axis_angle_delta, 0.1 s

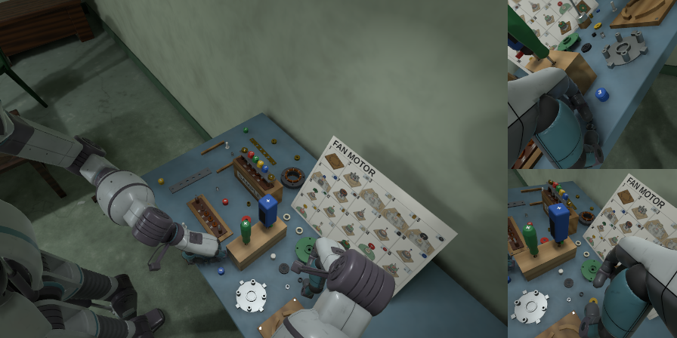R 535 -384 228, -30 7 -95, 76 62 -20, 15, tips 24 33 133, 26 83 135, 8 54 93. L 372 -116 0, 0 1 -100, -90 44 0, 7, tips 24 -39 133, 26 -77 135, 9 -54 93. Base. Camera 287 -554 999, 32 53 -79, 84 -55 -2

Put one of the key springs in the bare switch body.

right position: 0.0 0.0 0.0; gripper: 1.5; thumb: 0.0 -0.1 0.0; index: 0.0 0.0 0.0; middle: 0.1 0.0 0.0
left position: -0.1 0.0 0.0; gripper: 0.0; thumb: 0.0 -0.4 0.0; index: 0.0 0.5 0.0; middle: 0.0 0.0 0.0
base: 0.0 0.0 0.0
